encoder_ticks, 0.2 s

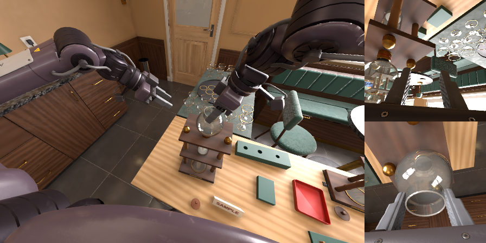R joints 136 36 -105 116 -62 34 110, 423 -29 466, 12 33 -94, -94 34 0, 52. L joints 117 71 -99 118 -54 28 83, 479 141 443, 24 -66 -71, 94 34 0, 40. Torso joints 777. Base. Head 11 49. Camera 130 16 746, 64 13 -76, 19 -98 0
3592,2462,855,3365,1340,2430,3304,52,3376,2854,919,3391,1435,2368,2993,40,777,0,0,2048,2175,2605

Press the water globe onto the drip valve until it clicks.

3578,2460,848,3372,1346,2412,3304,42,3375,2851,918,3386,1436,2369,2992,40,777,0,0,2048,2175,2604
